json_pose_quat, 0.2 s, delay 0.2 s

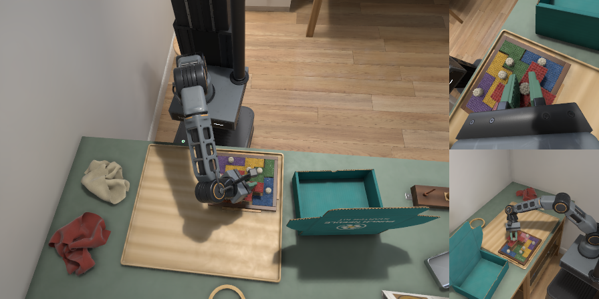R 475 319 96, -50 53 -69, 72 69 0, 19. Base. Camera 806 371 1066, -41 -15 -90, -23 97 -6
{"arm": {"position": [0.475, 0.319, 0.096], "rotation": [0.364, -0.362, -0.844, -0.156], "gripper": 0.019}, "base": [0.000, 0.000, 0.000]}

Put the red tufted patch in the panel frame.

{"arm": {"position": [0.474, 0.318, 0.070], "rotation": [0.368, -0.343, -0.852, -0.148], "gripper": 0.000}}
